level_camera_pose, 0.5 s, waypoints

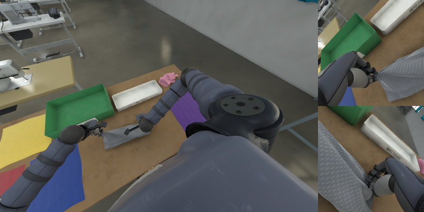R -123 685 307, -1 100 1, -44 -1 90, 0, tips 16 45 121, 21 57 124, 4 56 123, -13 55 121, -27 57 110. L -342 597 217, 4 99 -10, 38 -11 -92, 0, tips 16 -40 125, 25 -51 126, 4 -47 126, -13 -47 122, -27 -49 109. Base. Head -40 56. Camera 699, 0 83 56, 100 0 0
R469671327499600501456499590000t500500500i500500500m500500500r500500500l500500500 L414649304504599490538489408000t500500500i500500500m500500500r500500500l500500500 B500500500 E500500

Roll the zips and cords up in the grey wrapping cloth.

R470671326501600499456501590000t501510496i499490497m500497499r500499500l500497500 L414649304505599490538489408001t502477491i495513495m501506496r500499500
